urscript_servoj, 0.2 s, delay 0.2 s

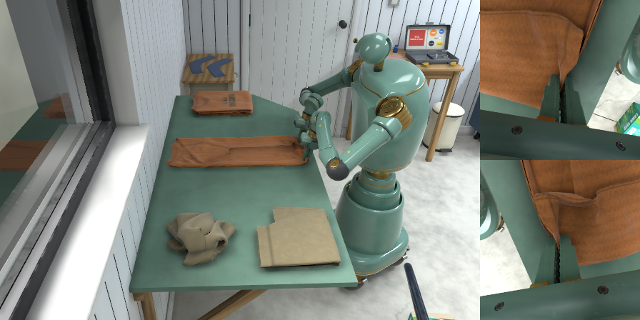R joints 62 29 -70 129 100 -139 47, 400 -90 16, 23 1 -97, 97 1 23, 3. L joints 65 27 -74 128 98 -136 49, 401 78 15, 24 -1 -97, -97 -1 -24, 4. Torso joints 235. Base. Camera 760 1638 1039, -3 -83 -55, -100 3 0
servoj([1.0783, 0.4999, -1.2144, 2.2542, 1.7407, -2.4256, 0.8116]) # right
rq_move(247) # right
servoj([1.1366, 0.4753, -1.2847, 2.2353, 1.7151, -2.3731, 0.8518]) # left
rq_move(246) # left
set_torso([0.235])
set_base([0.000, 0.000, 0.0000])

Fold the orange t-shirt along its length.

servoj([1.1470, 0.5071, -1.2299, 2.2729, 1.8169, -2.4341, 0.8608]) # right
rq_move(255) # right
servoj([1.2045, 0.4752, -1.2994, 2.2451, 1.7972, -2.3856, 0.8983]) # left
rq_move(255) # left
set_base([0.000, 0.000, -0.0002])
